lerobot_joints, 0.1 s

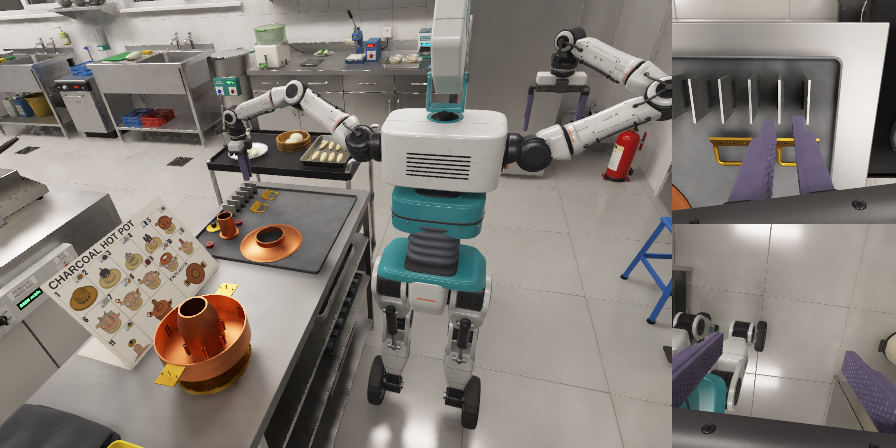R joints -16 115 54 118 -50 107 -131, 300 -309 329, 0 0 -100, 0 -100 0, 128. L joints 127 52 110 51 38 71 10, 206 785 109, -1 -1 -100, 99 16 -1, 18. Torso joints 377. Base. Camera -1066 -84 859, 77 30 -57, 31 -95 -8
{"right_j1.pos": -16.5, "right_j2.pos": 115.1, "right_j3.pos": 54.3, "right_j4.pos": 117.6, "right_j5.pos": -50.2, "right_j6.pos": 106.7, "right_j7.pos": -130.7, "right_grip.pos": 100, "left_j1.pos": 127.1, "left_j2.pos": 52.4, "left_j3.pos": 110.1, "left_j4.pos": 50.7, "left_j5.pos": 37.7, "left_j6.pos": 71.3, "left_j7.pos": 9.8, "left_grip.pos": 14, "t1.pos": 377.2, "forward.pos": 0.0, "left.pos": 0.0, "turn_left.pos": 0.0}

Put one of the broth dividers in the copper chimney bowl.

{"right_j1.pos": -16.4, "right_j2.pos": 115.1, "right_j3.pos": 54.3, "right_j4.pos": 117.7, "right_j5.pos": -50.3, "right_j6.pos": 106.7, "right_j7.pos": -130.7, "right_grip.pos": 100, "left_j1.pos": 121.5, "left_j2.pos": 56.2, "left_j3.pos": 116.2, "left_j4.pos": 40.7, "left_j5.pos": 36.4, "left_j6.pos": 73.7, "left_j7.pos": 7.7, "left_grip.pos": 14, "t1.pos": 377.2, "forward.pos": 0.0, "left.pos": 0.0, "turn_left.pos": 0.0}
